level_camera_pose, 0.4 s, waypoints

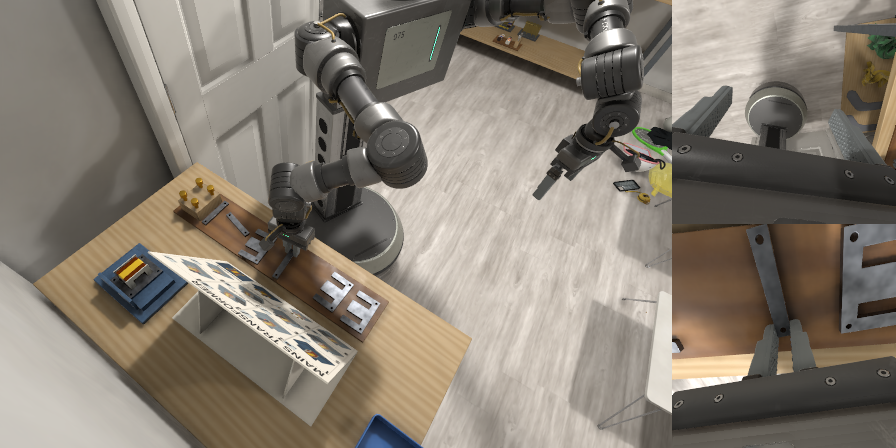R -61 874 516, 0 100 0, -90 0 44, 15. L 559 622 571, 0 100 0, -84 0 -55, 110. Base. Camera 901, 5 82 57, 100 -7 0
R485718379500600500410500544015 L640655393500600500416500445110 B500500500

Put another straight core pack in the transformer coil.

R482702380500600500411500545000
